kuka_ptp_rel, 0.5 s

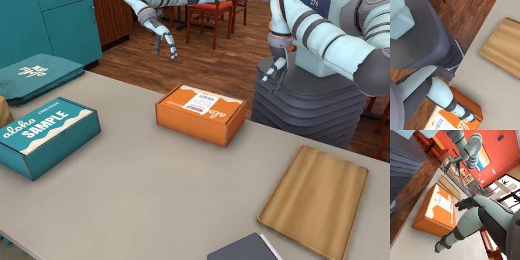R joints 71 54 -49 75 153 -95 -46, 537 -155 986, -1 24 -97, -24 94 23, 81, tips 12 -11 103, 18 89 104, 3 90 105. L joints 74 57 -54 138 133 -126 -20, 351 159 976, 60 23 -76, 72 27 65, 81, tips 12 11 103, 18 -89 104, 3 -90 105. Torso joints 232. Base. Camera 876 718 1373, -37 -71 -60, -89 45 1

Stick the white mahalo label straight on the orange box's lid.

R: PTP_REL {A1 0.37, A2 0.06, A3 0.13, A4 -1.97, A5 1.15, A6 -1.80, A7 -0.52}
L: PTP_REL {A1 0.05, A2 0.07, A3 0.00, A4 0.10, A5 0.06, A6 0.03, A7 0.05}
